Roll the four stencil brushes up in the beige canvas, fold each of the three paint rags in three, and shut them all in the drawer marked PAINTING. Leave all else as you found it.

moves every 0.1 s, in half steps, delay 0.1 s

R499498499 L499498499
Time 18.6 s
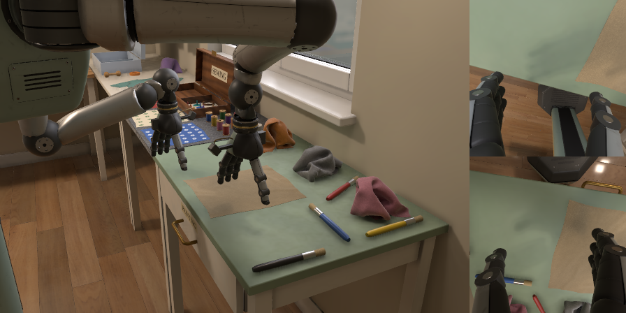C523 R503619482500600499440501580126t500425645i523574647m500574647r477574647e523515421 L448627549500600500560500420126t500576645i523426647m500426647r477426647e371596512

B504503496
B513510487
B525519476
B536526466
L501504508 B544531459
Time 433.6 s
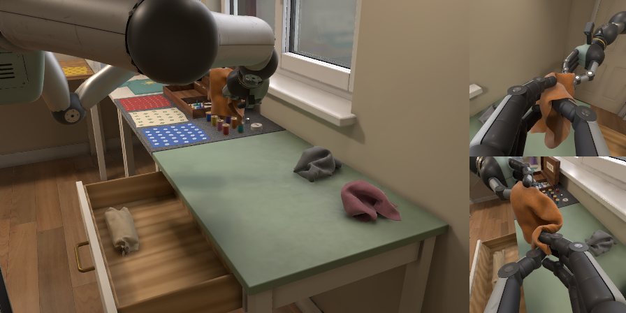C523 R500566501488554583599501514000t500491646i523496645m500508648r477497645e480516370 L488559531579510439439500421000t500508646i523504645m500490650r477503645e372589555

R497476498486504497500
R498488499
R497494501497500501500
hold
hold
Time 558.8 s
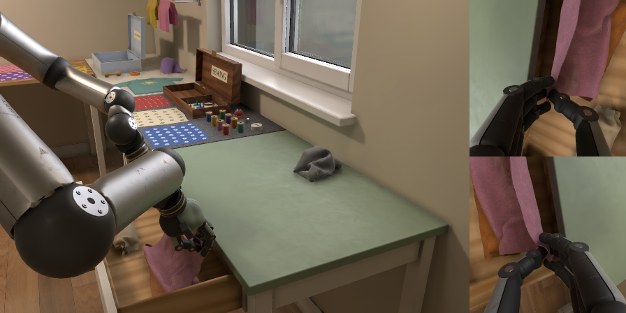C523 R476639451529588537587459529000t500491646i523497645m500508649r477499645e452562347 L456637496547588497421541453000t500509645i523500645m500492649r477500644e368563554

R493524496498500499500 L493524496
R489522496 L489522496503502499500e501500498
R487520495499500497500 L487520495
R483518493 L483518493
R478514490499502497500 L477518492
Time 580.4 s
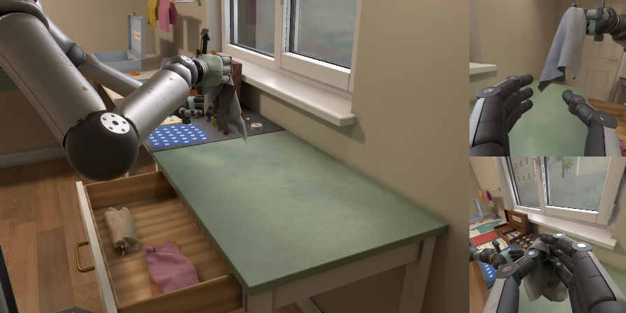C523 R487557534535514593594500465000t500490645i523499645m500507649r477498646e450555391 L474597572567486427426500432044t500532645i523470646m500470646r477469647e355562617

hold
hold
hold
hold
hold
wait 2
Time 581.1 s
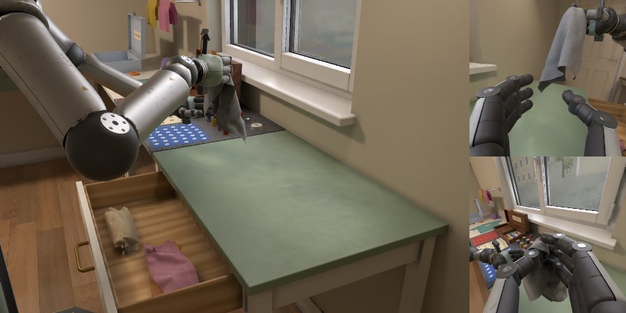C523 R487557534535514593594500465000t500490645i523499645m500507649r477498646e450555391 L474597572567486427426500432044t500532645i523470646m500470646r477469647e355562617

hold
R496494500500504500500 L500500496499496497500r500501500
R495490502500508500500 L501502489498490496500t500499500i500501500m500501500
R492486507500512500500 L503506483498484496500t500497500r500502500
R488480509500514500500 L504508481497478494500t500499500r500501500
R488480509500516500500 L504510481496476491500t500498500i500501500m500501500r500502500
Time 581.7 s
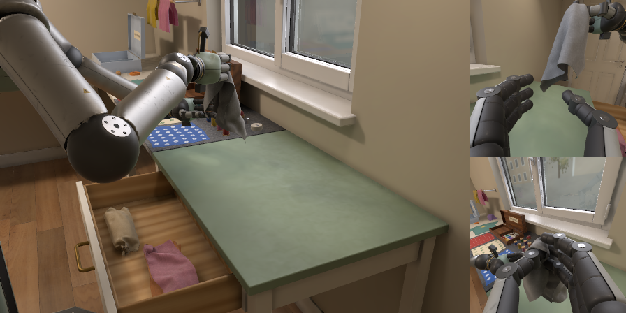C523 R487555534539514591592500460000t500490645i523499645m500507649r477498646e449557393 L475598570571484432431501428043t500531645i523470646m500470646r477470647e353564615

R489480507500516500500 L503510479496476491500t500500501i500501500m500501500r500501500
R491482508500516500500 L505508480497476494500t500497500r500502500
R490480510500516500500 L505510480497478494500t500499500i500501500m500501500r500501500
R488480509500518500500 L505510480495478493500i500501500
R488480509500518500500e490540550 L505510480495476493500i500501500m500501500
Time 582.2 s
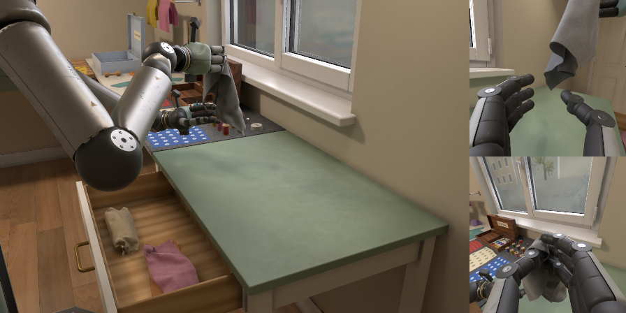C523 R484550537552514584585500447000t500490645i523499645m500507649r477498646e448565401 L477600566583477449448502414040t500529645i523471646m500471646r477472647e349574606

R490478510501516498500e487542555 L505508480498476492500i500501500m500501500
R491480508501516498500 L505508480498476492500i500501500m500501500r500501500
R491480508502518501500 L506510478495476493500t500497500
R489480507502518501500 L506510478495478493500t500494499i500502500m500502500r500503500
R490478510500516500500 L505510480497478494500t500499500i500501500m500501500r500501500
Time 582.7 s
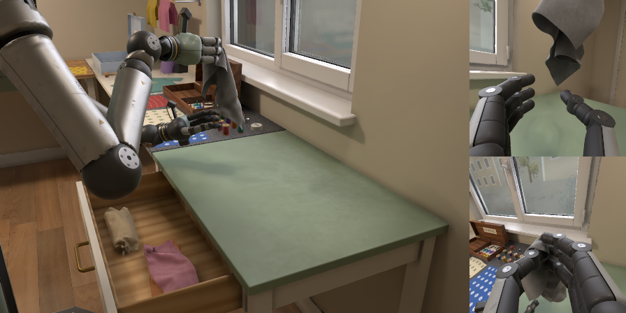C523 R482544540565513575576500435000t500490645i523499645m500507649r477498646e443578418 L479603561590469470469502405039t500529645i523472646m500472646r477472647e347583594

R488482509498516499500 L505508480497478494500i500501500m500501500
R490488506498514499500 L505508482497482494500
R494492503500510500500 L502504488498486495500
R497496501500506500500 L499502493
R498498499 L500498496
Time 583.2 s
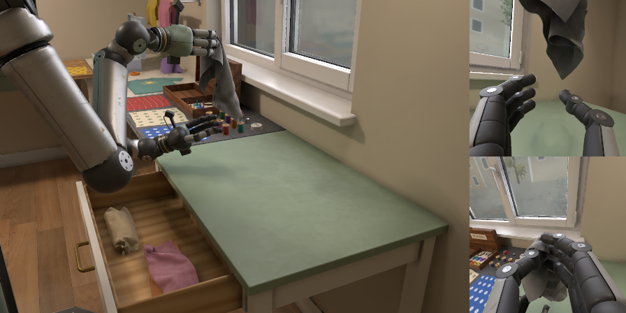C523 R480540542573514567567500426000t500490645i523499645m500507649r477498646e433587442 L480606557592463487486501401036t500527645i523473646m500473646r477474647e348590580

R498498499500502500500
hold
hold
hold
hold
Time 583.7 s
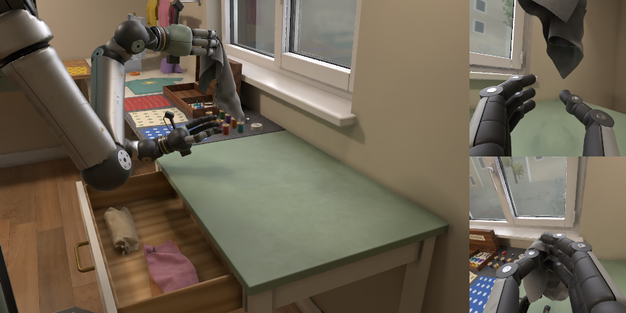C523 R480540542574514566566500425000t500490645i523499645m500507649r477498646e432588445 L481606557592463487487501401036t500527645i523473646m500473646r477474647e349590579

hold
hold
hold
hold
hold
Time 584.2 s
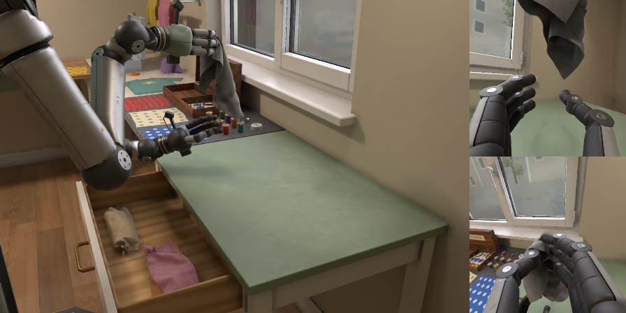C523 R480540542574514566566500425000t500490645i523499645m500507649r477498646e432588445 L481606557592463487487501401036t500527645i523473646m500473646r477474647e349590579

hold
hold
hold
Le507500504
Re511496497 Le514496512
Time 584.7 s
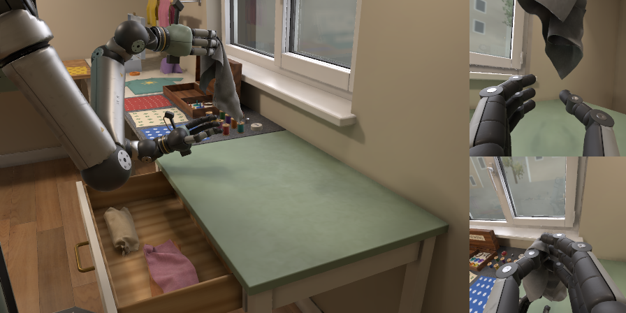C523 R480540542574514566566500425000t500490645i523499645m500507649r477498646e432588445 L481606557592463487487501401036t500527645i523473646m500473646r477474647e349590579

Le521492519
Le527490522
Le529488521
Le530488519
L501498498498498499500e529490514
